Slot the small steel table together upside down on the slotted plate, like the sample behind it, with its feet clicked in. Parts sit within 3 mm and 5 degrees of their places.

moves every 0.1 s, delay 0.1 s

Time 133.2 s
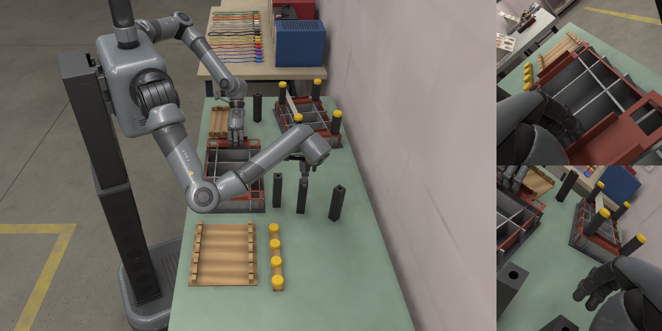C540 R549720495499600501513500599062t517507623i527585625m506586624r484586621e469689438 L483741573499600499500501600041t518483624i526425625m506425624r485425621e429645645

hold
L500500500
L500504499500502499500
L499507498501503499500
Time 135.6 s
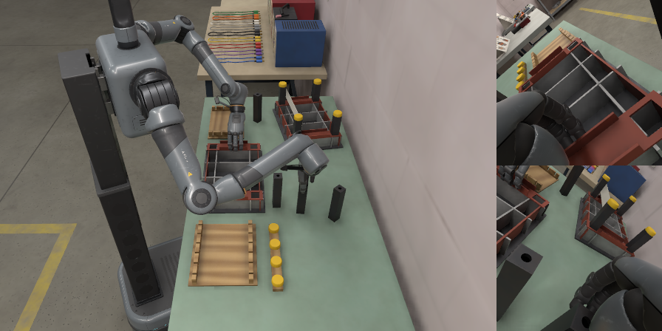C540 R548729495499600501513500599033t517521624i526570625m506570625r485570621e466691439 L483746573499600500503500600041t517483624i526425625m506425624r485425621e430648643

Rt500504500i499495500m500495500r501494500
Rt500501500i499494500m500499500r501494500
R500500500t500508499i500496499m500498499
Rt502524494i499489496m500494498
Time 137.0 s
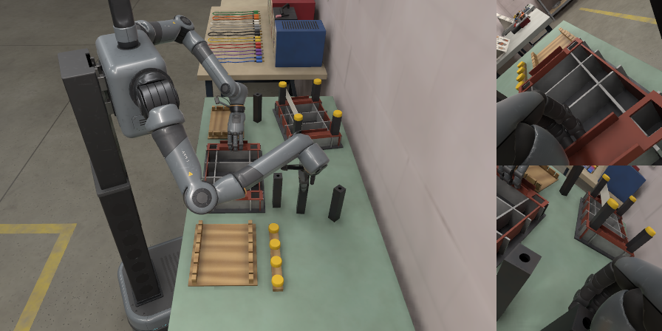C540 R548729495499600500513500599023t515527623i525566625m506567625r486559621e467691439 L483746573499600500503500600041t517483624i526425625m506425624r485425621e430648643

R495477496501499500500 Lt500501500i500499500m500499500r500499500
R488474492 Lt500501500i500498500m500498500r500498500
R477473487500498500500e484498488 Lt500501500i500498500m500498500r500497500
R467475483499497500500 Lt500502500i500498500m500497500r500497500
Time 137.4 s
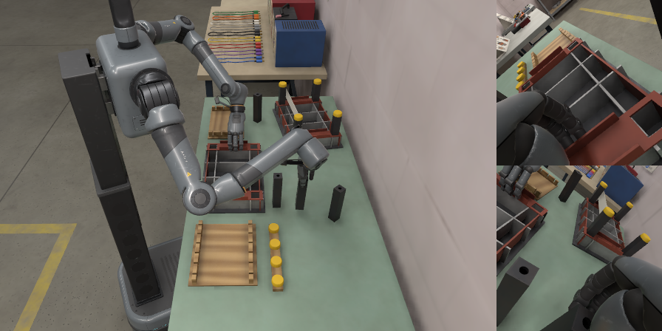C540 R546722493499600501512499599023t515527623i525566625m506567625r486559621e466689436 L483746573499600500503500600046t517486624i526423625m506423625r485423621e430648643

R460475485500497500500 L500496500t500508499i501492500m500492500r499492500
R457473490500496500500 L500491500i501490500m500491500r499491500
R455473500500496501500 L500482502t500505500i501494500m500495500r500495500
R455476510500496501500 L501475506500498500500i500499500
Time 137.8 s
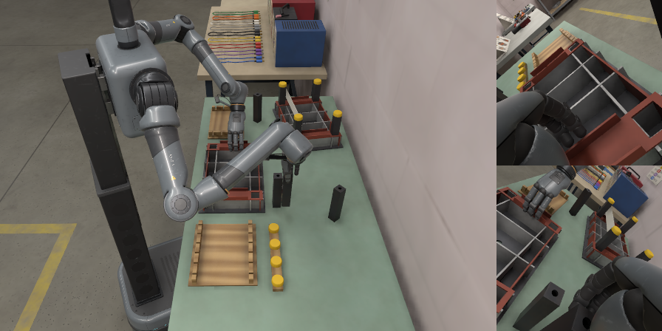C540 R531711487500600501508499600023t515527623i525566625m506567625r486559621e454688430 L483744573499600500503500600060t517492623i527415625m506415625r484415621e430647644

R458484520500496501500t508538483 L507474520500493500500
R462493527500496501500 L513477535500488500500t500499500e483482510
R469501528500497501500 L517482544499484500500e480483510
R478507525500498501500 L519484548499483500500
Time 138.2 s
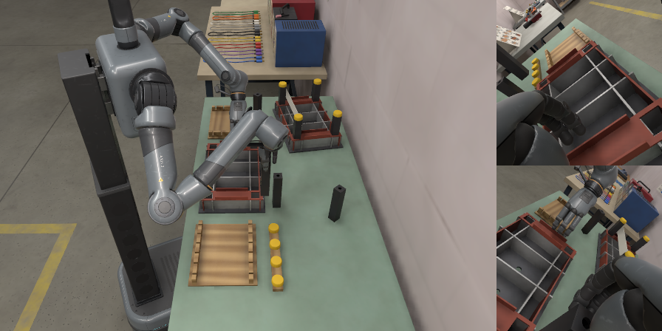C540 R513704494500600501502499600023t517526623i525566625m506567625r486559621e445689428 L486734581499600500493500600063t517493624i527414625m506414625r484414621e424640647

R488512516 L518486549500483500500
R495514506 L518487549500483500500
R499509501 L518492549500482500500
L518496549500482500500
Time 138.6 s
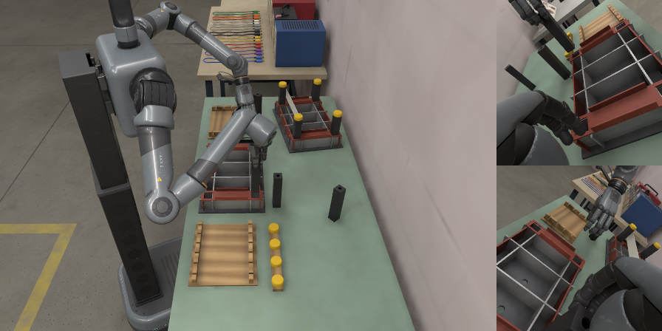C540 R507708501499600501500499600023t517526623i525566625m506567625r486559621e442689428 L494728602499600499468500595062t517493624i527414625m506414625r484414621e416636650

L518493549500483500500e497495501
L518488549501483500500
L518486548501483500500
L516487545500484500500
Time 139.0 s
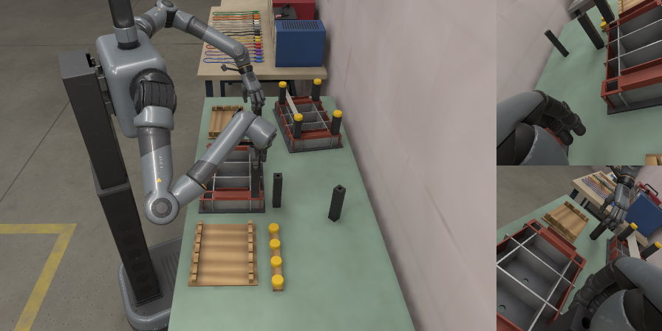C540 R507709501499600501500499600023t517526623i525566625m506567625r486559621e441690428 L502724623499600499444500583062t517493624i527414625m506414625r484414621e414634651

L514491538500486500500
R499499500 L512496532500488500500
L509499525501491499500
L507499519501493499500
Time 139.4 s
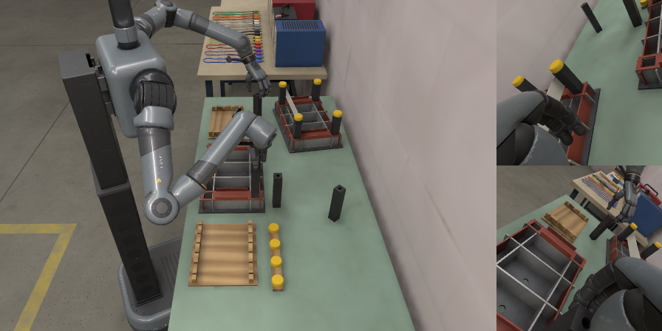C540 R506709501499600501500499600023t517526623i525566625m506567625r486559621e441690428 L509721639499600499428500569062t517493624i527414625m506414625r484414621e414634651

L504499510
L501500503
hold
L499500500500500500500
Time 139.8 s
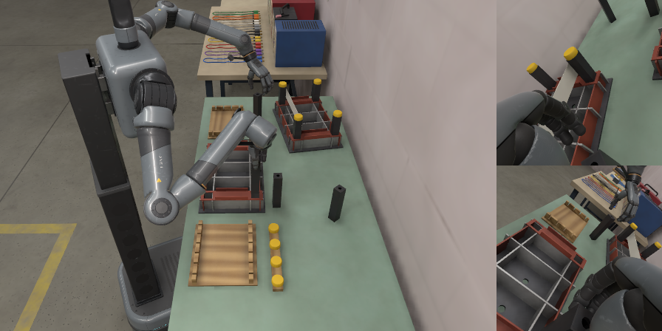C540 R506709501499600501500499600023t517526623i525566625m506567625r486559621e441690428 L511721645499600500424500565062t517493624i527414625m506414625r484414621e415635651

R500500500
R499504499500500498500
R498508499
R498507499501500498500
R499504499
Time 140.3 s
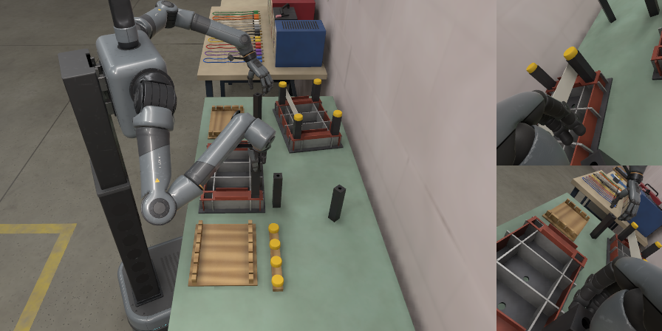C540 R506712501501600501500499600023t517526623i525566625m506567625r486559621e440690428 L511721645499600500424500564062t517493624i527414625m506414625r484414621e415635651

R500503500
R500503500
R500504500
R499504501
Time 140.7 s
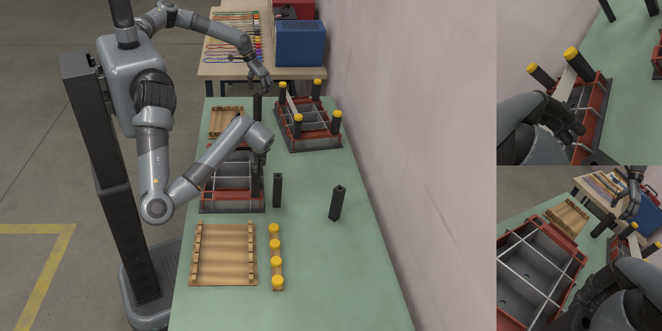C540 R506713501502600502500498600023t517526623i525566625m506567625r486559621e438690428 L511721645499600500424500564062t517493624i527414625m506414625r484414621e415635651

R499503501
R499502500
R499503500
R500503500
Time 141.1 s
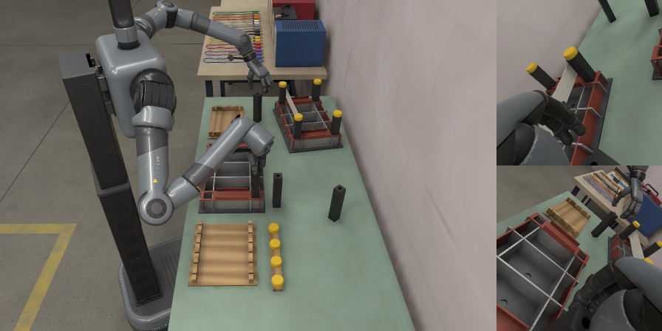C540 R506715501502600502500498600023t517526623i525566625m506567625r486559621e437690428 L510721645499600500424500564062t517493624i527414625m506414625r484414621e415635651

hold
hold
hold
R500506500
R500513500
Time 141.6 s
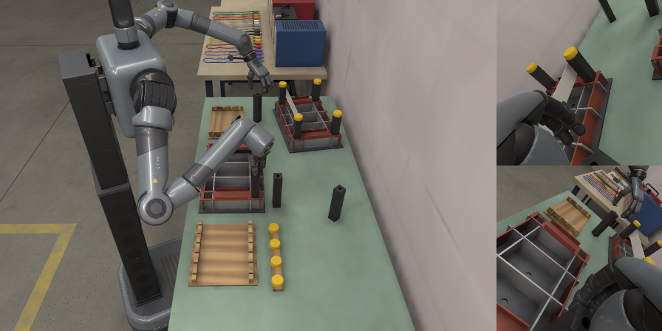C540 R506716501502600502500498600023t517526623i525566625m506567625r486559621e437690428 L511721645499600500424500564062t517493624i527414625m506414625r484414621e415635651

R499517500
R500516500
R500515500
R500512500
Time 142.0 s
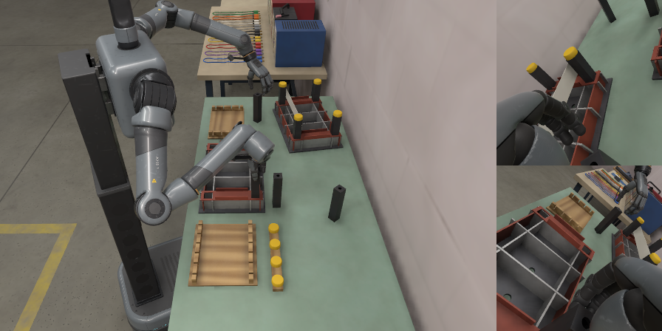C540 R506723501501600502500498600023t517526623i525566625m506567625r486559621e435690429 L511721645499600500424500564062t517493624i527414625m506414625r484414621e415635651

R499509500t506538484m500483493
R499507500
hold
hold
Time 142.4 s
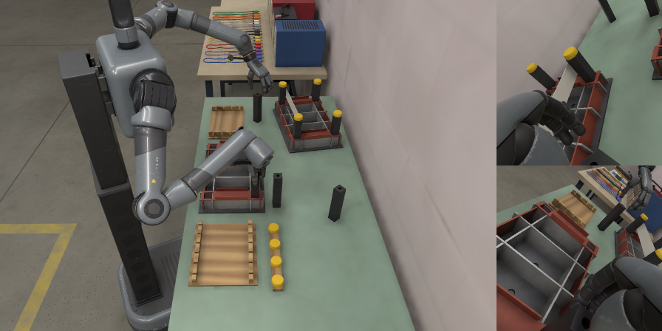C540 R506727501501600502500498600023t517526623i525566625m506567625r486559621e434690429 L511721645499600500424500564062t517493624i527414625m506414625r484414621e415635651

R500500500 L499509500500502500500t500497500i500502500m500503500r500502500e504503499
L498518499500504501500t500495500i500504500m500505500r500505500e506509498
L499520499t500495500i500504500m500505500e507509497
Re498499502 L500518500500501500500t500495500i500505500m500505500r500505500
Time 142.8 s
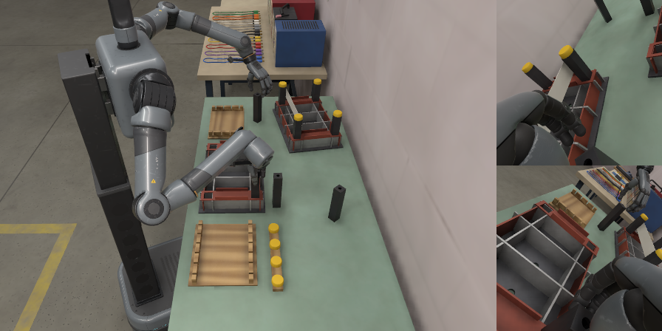C540 R506728501502600502500498600023t517526623i525566625m506567625r486559621e434691429 L510724644499600500425499567057t517490624i527416625m506417625r484416621e416637650

L500511500t500496500i500505500m500505500r500505500
L498508499t500496500i500505500m500505500r500505500
Lt500496500i500505500m500505500r500505500
L500501500t500496500i500505500m500505500r501506500
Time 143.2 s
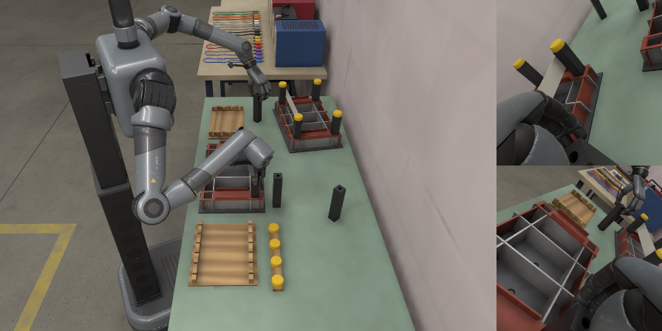C540 R506728501502600502500498600023t517526623i525566625m506567625r486559621e434691430 L510730645499600499426500567046t517485624i526422625m506423625r485423621e418640650

Lt500496500i499505500m500505500r501506500
Lt500496500i499506500m500505500r501506500
Lt500496500i499506500m500505500r501506500
Lt500496500i499506500m500506500r501506500
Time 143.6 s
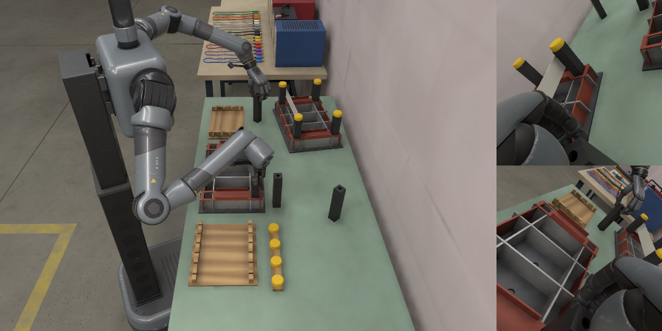C540 R506728501502600502500498600023t517526623i525566625m506567625r486559621e434691430 L510730644499600500426500567035t517480624i526428625m506429625r485430621e418640650

Lt500496500i499506500m500506500r501506499
Lt500496500i499506500m500506500r501506499
Lt500493499i500504499m500502499
Lt502476493i499512496m500506497
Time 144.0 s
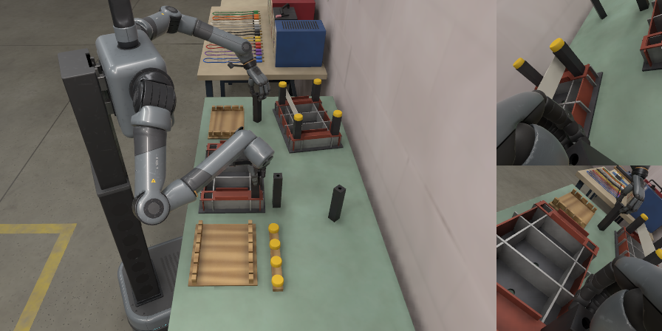C540 R506728501502600502500498600023t517526623i525566625m506567625r486559621e434691430 L510730644499600500426500567027t517478624i525435625m506435625r486438621e418640650

R500501500t505529490i498481494m500487495 L500499500t504462485i498519492m500510495
R500500500t501510498i499493499m500496499 L500492500t505460483i498522491m500512495
Rt500499500i500501500m500501500r500501500 L500484499t506461483i498525490m500515494r500501500
Rt500499500m500501500r500502500 L498476495500501500500t506462484m500516494r500502500
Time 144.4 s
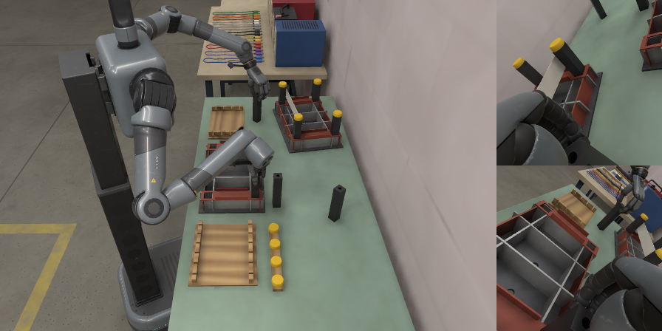C540 R506728501502600502500498600024t517526624i525566625m506567625r486559621e434691430 L510729645499600499426499567023t516474623i525434625m506433625r486440620e417640650

Rt500499500i500502500m500502500r500503500 L494471490500503500500e490481504
Rt500499500i500502500m500502500r500503500 L487469480500507500500
R500499500t500495499i500505499m500505499r499507500 L480472470500510500500
R500496500t500490499i501510499m500510499r499513500 L474479461500513500500
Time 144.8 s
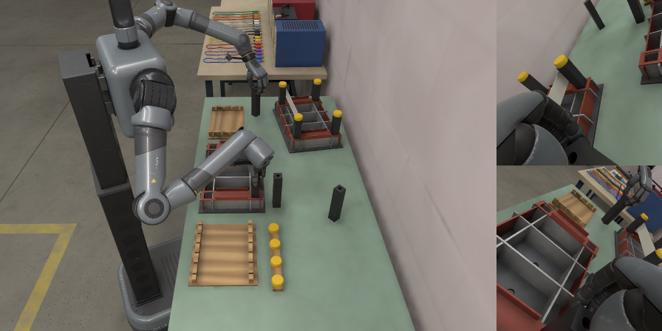C540 R506728501502600502500498600029t517523624i526569625m506569625r486562621e434691430 L507718640499600500430499571023t515474623i525435625m506433625r486442620e413633651

R499491500t500488500i501512500m500512500r498518500 L471486458500514500500
R500482500t500492500m500508500r499514500 L471489456500514500500e486487501
R503475499 L471490456499515501500
R516475496500505500500t500499500 L471490456499515501500t508461483
